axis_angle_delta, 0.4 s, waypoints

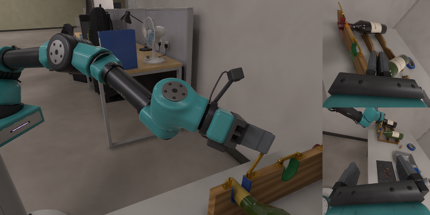R 507 -284 265, 80 50 -33, 60 -67 44, 94. L 1012 -2 173, 95 0 -30, 10 -94 34, 6. Camera 946 -373 407, -31 85 -43, 94 33 -3

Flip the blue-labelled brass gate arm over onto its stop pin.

right position: 0.0 0.0 0.0
left position: 1.1 1.3 -1.9; rotation: -0.96 -0.04 0.27 17.4; gripper: 0.5
